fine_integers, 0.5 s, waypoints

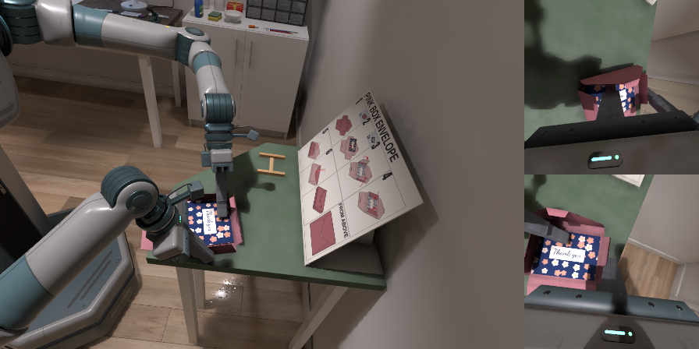R 700 -46 16, 41 21 -89, 46 -89 1, 0. L 686 80 21, 25 -47 -85, 39 -75 53, 0. Base. Camera 839 -350 611, -11 71 -70, 95 27 12
69953,-4603,1644,-28645,-7080,-7053,0,68554,7979,2055,25173,6139,1859,0,0,0,0

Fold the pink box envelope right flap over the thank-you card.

69467,-3450,2790,-28593,-7101,-7023,0,68476,8025,1251,25294,6173,1820,11,-2,-3,1
